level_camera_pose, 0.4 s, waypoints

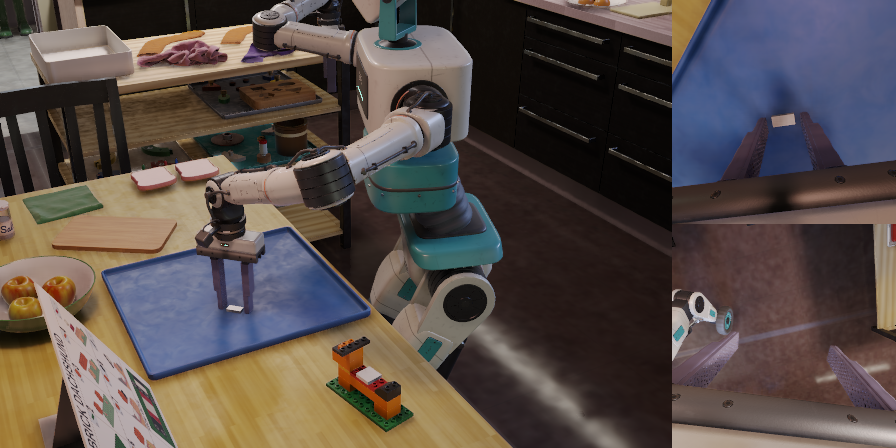R -30 705 2265, 0 100 0, -9 0 100, 128. L -221 904 1391, 0 100 0, -95 0 30, 47. Base. Camera 1682, -1 46 89, 100 2 0
R493676816500600500491500600128 L445726598500600500405500530047 B500500500

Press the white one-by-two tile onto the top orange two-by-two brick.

L445726598500600500405500530021
